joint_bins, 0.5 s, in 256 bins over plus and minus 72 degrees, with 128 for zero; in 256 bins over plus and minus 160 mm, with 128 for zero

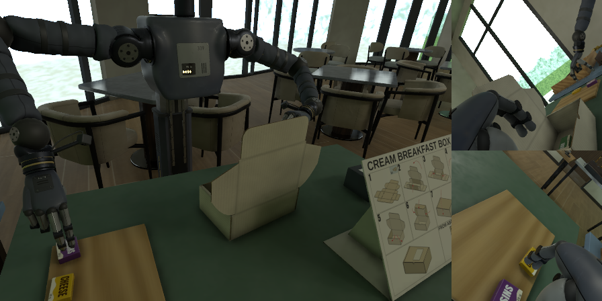R joints -15 100 -23 105 62 -17 38, 444 -493 865, 0 0 -100, 100 2 0, 90, tips 15 -6 124, 23 99 126, 7 100 125, -10 40 66, -21 39 59. L joints 10 73 -38 114 -17 34 72, 419 179 941, 26 -66 -71, -26 66 -71, 27, tips 15 -26 124, 24 -67 125, 7 -68 125, -10 -40 66, -22 -39 60. Torso joints 708. Base. Camera 1042 -454 1311, -75 49 -44, 53 85 3

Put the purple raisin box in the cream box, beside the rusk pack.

128 102 136 119 122 116 111 188 128 135 128 128 124 128 128 122 128 128 128 128 128 128 128 128 128 128 128 128 128 128 71 128 128 128 128 128 128 128 128 128 128 128 128 128 128 128 128 128 128 128
